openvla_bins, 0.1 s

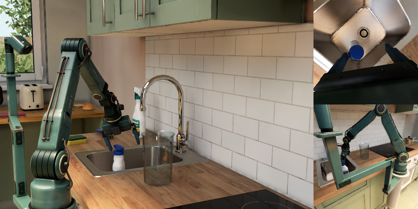R -136 167 1553, 27 86 44, 96 -24 -12, 110. Camera 1379, 0 -99 -14

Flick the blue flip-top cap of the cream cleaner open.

131 124 127 128 128 128 255
